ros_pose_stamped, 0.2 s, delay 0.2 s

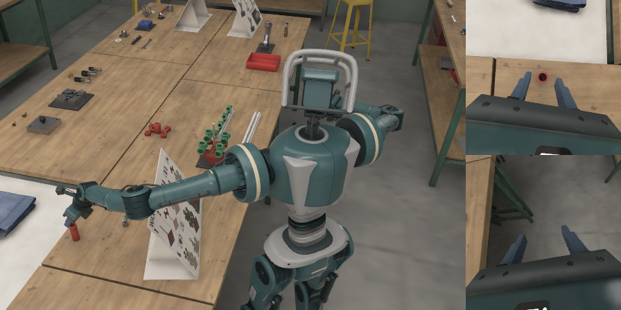R 590 -520 126, 54 -33 -77, -53 -85 -1, 70. L 417 721 112, 41 34 -85, 65 -76 0, 48. Base. Camera -886 711 1283, 72 -35 -60, -43 -90 1
right_pose: {position: {x: 0.5903, y: -0.5199, z: 0.1255}, orientation: {x: 0.905, y: -0.263, z: 0.324, w: 0.087}}
right_gripper: {position: 0.0700}
left_pose: {position: {x: 0.4175, y: 0.7208, z: 0.1119}, orientation: {x: -0.902, y: -0.332, z: -0.261, w: 0.094}}
left_gripper: {position: 0.0477}
base: {forward: 0.0000, left: 0.0000, turn_left: 0.000}

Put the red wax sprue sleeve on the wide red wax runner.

left_pose: {position: {x: 0.4226, y: 0.7244, z: 0.0853}, orientation: {x: -0.902, y: -0.331, z: -0.261, w: 0.098}}
base: {forward: -0.0001, left: 0.0001, turn_left: 0.000}
